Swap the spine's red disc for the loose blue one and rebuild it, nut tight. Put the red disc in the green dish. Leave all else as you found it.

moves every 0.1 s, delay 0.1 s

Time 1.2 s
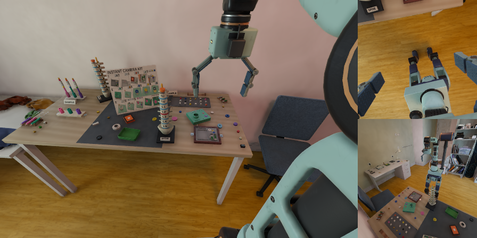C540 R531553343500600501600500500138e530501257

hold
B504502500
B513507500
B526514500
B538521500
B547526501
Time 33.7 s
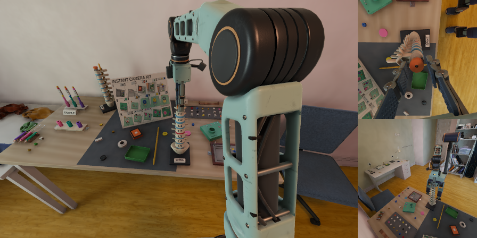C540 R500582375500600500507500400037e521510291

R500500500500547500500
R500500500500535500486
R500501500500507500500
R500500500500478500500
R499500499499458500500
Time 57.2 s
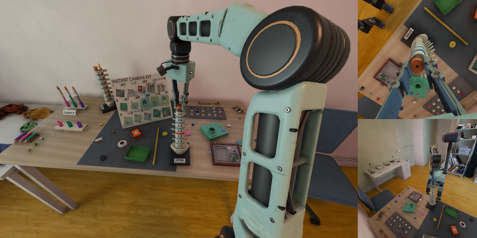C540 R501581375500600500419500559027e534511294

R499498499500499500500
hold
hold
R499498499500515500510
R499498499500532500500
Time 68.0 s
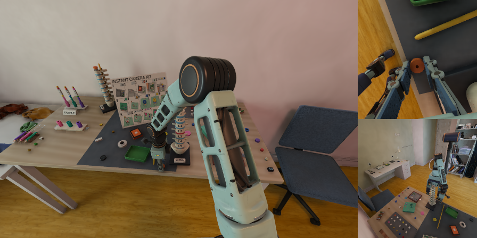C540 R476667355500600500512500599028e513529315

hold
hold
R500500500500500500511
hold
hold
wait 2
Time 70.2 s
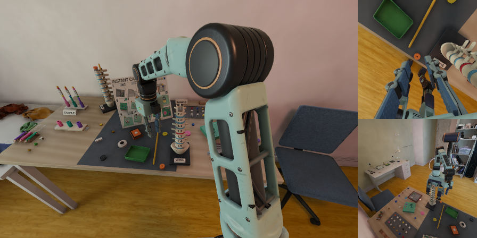C540 R469610367500600500574500567034e515514297

R500457510500518500500
R503456510500518499500
R505456510500519499500
R509456510500519500500
R516457510500518500500
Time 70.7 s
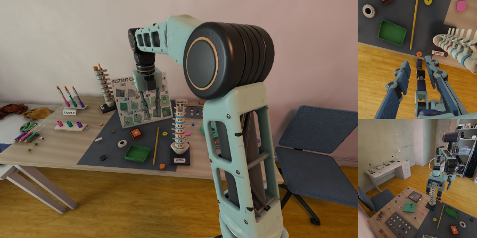C540 R470586372500600500593500538034e514513296

R527462509500518500500
R538470507500517500500
R545485505500516500500
R549500503500515500500
R542512501500512499500
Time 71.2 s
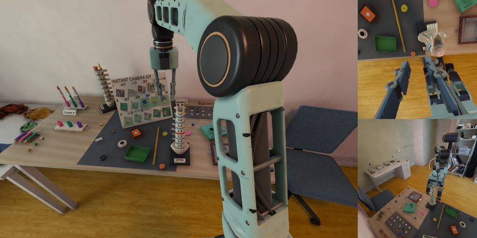C540 R489571375499600500600501506034e518512294

R532517500500508499500
R518516500500505500500
R507513500
R501508500
R500503500500500499500
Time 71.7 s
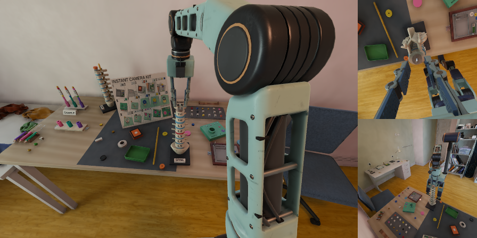C540 R500578375499600500600501495034e523509290

hold
hold
R500504501
R500509501
R500512501
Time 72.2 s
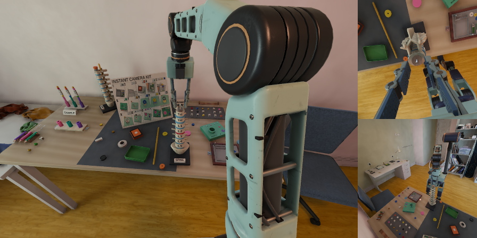C540 R501580375500600500600500495034e523509290

R500512501
R500510501
R500507500
hold
hold
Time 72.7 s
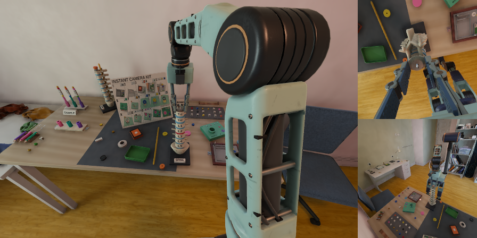C540 R501584375500600500600500495034e523510291

R500502501500500500490
R500502500500500500490
R500502500499500500490
R501501500499500500495
hold
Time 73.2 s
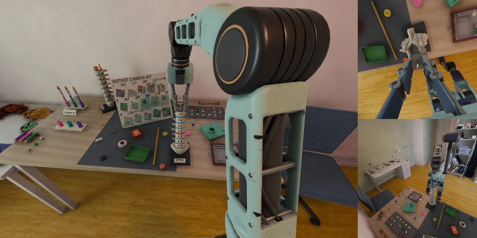C540 R500585376500600500600500495023e523510291

R501501500500500499494
hold
R501496500500500500500
R501490500
R500479501
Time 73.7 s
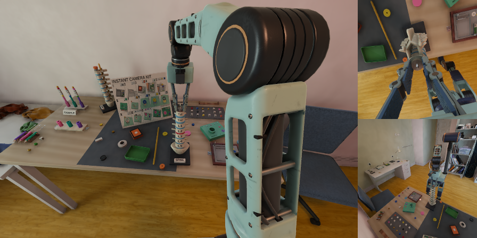C540 R501583375500600500600500495023e523510291

R499472500
R500472500
R500476500
R500484500
R500491500
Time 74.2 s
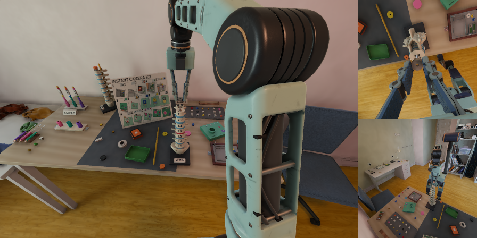C540 R501570375500600500600500495023e523510291

R500496500
hold
hold
hold
R506504499
R514509497
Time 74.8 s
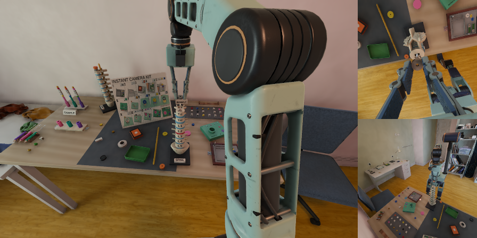C540 R501569375500600500600500495023e523510291

R527517493500501500500
R536524491
R540531490
R540536489
R535540490
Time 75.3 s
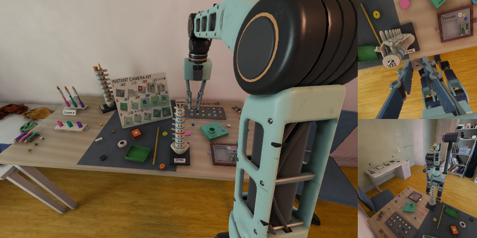C540 R517582371500600500600500494023e527507285

R531544490
R527547490500501499500
R524548489
R521548488500501500500
R520549487
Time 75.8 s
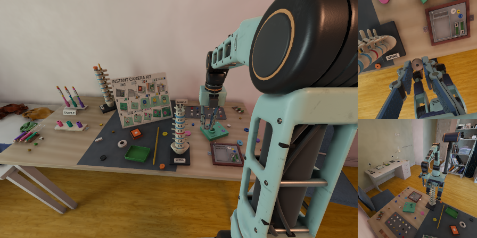C540 R532604366500600500600500493023e531506283

R521549486
R521549484
R522547483
R523547482
R523546482
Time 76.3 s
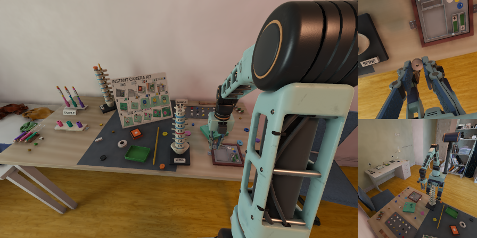C540 R544633357500600500600500493023e534508289

R523545482500501500500
R523545482
R521544485
R513540490
R505533495
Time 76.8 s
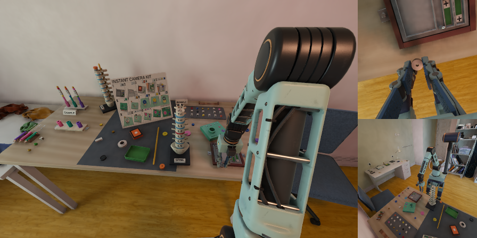C540 R556658348500600499600500492023e542515300

R501523499
R500514500
R500506500
hold
hold
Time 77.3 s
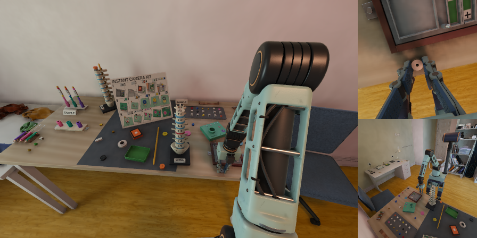C540 R557667347500600500600500492023e544521307

R500500500
R500502500
R500504500
R500506500
R500500500
hold
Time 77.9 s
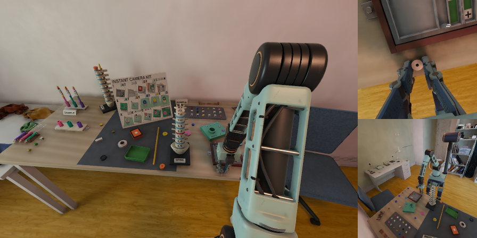C540 R557668348500600500600500492023e545521308

hold
hold
hold
hold
R500500500500500500511
hold
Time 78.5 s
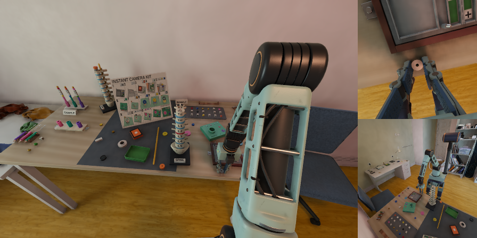C540 R557668347500600500600500492023e544521308

hold
hold
R501499500
R501493500
R499485501
R495473506
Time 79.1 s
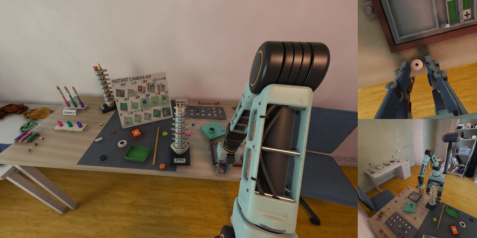C540 R557666347500600500600500492034e544520306

R490462512500500500521
R487455517
R486453519
R485452520
R485451520
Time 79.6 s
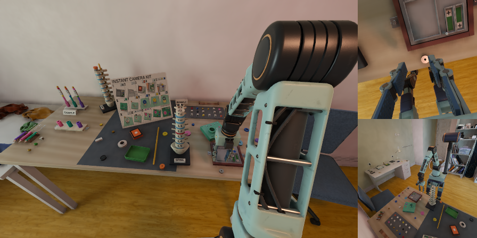C540 R552646354500600500600500492055e538512296

R486451520
R486452519
R485452519500499500500
R485451519
R484451518
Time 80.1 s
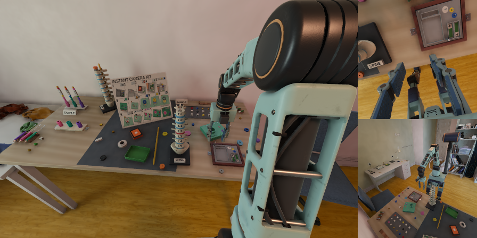C540 R545622363500600500600500492055e534508288

R483451517
R480451517
R477453516500499500500
R474456514
R469457512
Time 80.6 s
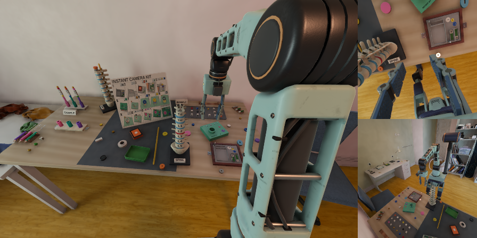C540 R534592373500600500600500493055e531507287

R463462509
R457469506500499500500
R453482502
R452494498
R459506496
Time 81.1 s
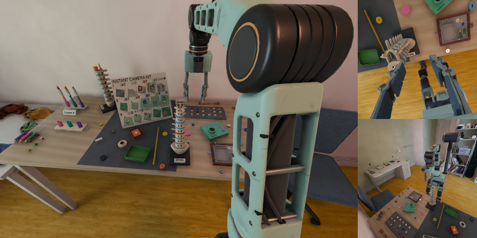C540 R514574377501600500600499494055e526509290

R471514495499499501500
R485516497
R495513499
hold
R500502500501500500500
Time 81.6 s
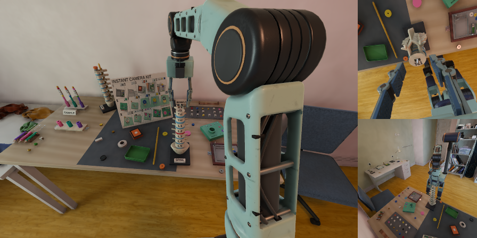C540 R500580376500600499600500495055e523510291

hold
R500500500
R501501500
R501506500
R500513500
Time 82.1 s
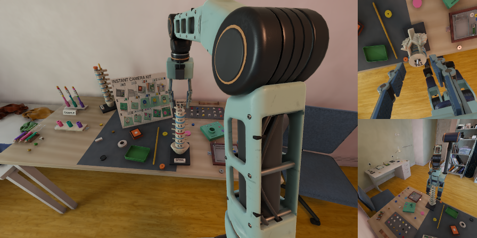C540 R501580376500600500600500495055e523510291

R500518500
R500519500
R500515500500499500500
R500509500
R500504500
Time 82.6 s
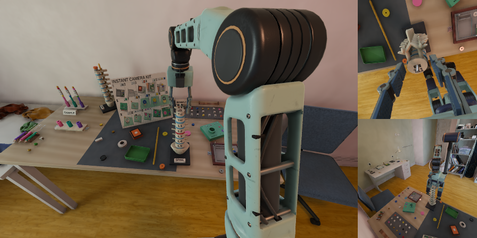C540 R501588376500600500600500495055e523510291

hold
hold
R500500500500500500480
hold
hold
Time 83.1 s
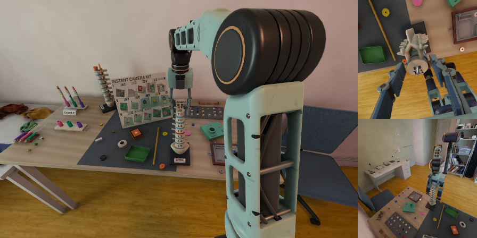C540 R501589376500600500600500496053e523510291

hold
hold
hold
R500499500500500500492
R500494500
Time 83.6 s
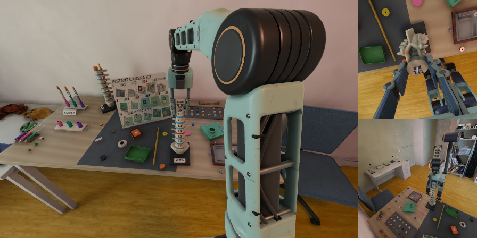C540 R501589376500600500600500496040e523510292

R500487500
R500477500
R500468500
R500463500
R499463501
